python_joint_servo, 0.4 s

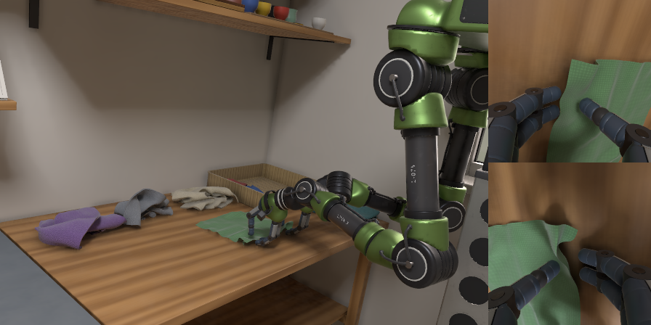R joints -49 -7 111 -48 -62 -127, 451 35 24, 39 0 -92, -92 -5 -39, 20, tips 0 -19 146, 12 18 147, -12 18 147. L joints -12 -24 125 -23 -41 -151, 453 184 24, 40 0 -92, 91 12 39, 20, tips 0 19 145, 12 -18 146, -12 -18 146. Torso joints 588. Base. Camera -283 1156 533, 63 -74 -23, -74 -66 13
right.servo_j([-0.859, -0.122, 1.944, -0.840, -1.077, -2.223])
right.gripper.move(0.020)
right.move_thumb(0.000, -0.019, 0.146)
right.move_index(0.012, 0.018, 0.147)
right.move_middle(-0.012, 0.018, 0.147)
left.servo_j([-0.206, -0.424, 2.190, -0.404, -0.720, -2.638])
left.gripper.move(0.020)
left.move_thumb(0.000, 0.019, 0.145)
left.move_index(0.012, -0.018, 0.146)
left.move_middle(-0.012, -0.018, 0.146)
torso.move(0.588)
base.move(0.000, 0.000, 0.000)

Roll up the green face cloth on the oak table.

right.servo_j([-0.789, -0.053, 1.955, -0.600, -1.223, -2.398])
right.gripper.move(0.025)
right.move_thumb(0.000, -0.021, 0.146)
right.move_index(0.012, 0.020, 0.147)
right.move_middle(-0.012, 0.020, 0.147)
left.servo_j([-0.185, -0.327, 2.202, -0.263, -1.009, -2.790])
left.gripper.move(0.025)
left.move_thumb(0.000, 0.021, 0.145)
left.move_index(0.012, -0.021, 0.147)
left.move_middle(-0.012, -0.021, 0.146)
